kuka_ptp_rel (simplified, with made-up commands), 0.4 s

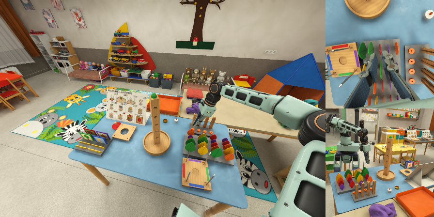R joints 21 63 74 85 -50 72 -64, 526 247 245, -11 19 -98, 88 48 0, 13. Torso joints 387. Base. Camera -8 179 793, 65 40 -64, 52 -85 0

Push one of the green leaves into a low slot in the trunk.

PTP_REL {A1 9.18, A2 4.76, A3 -3.21, A4 1.62, A5 0.05, A6 -6.02, A7 -3.81}
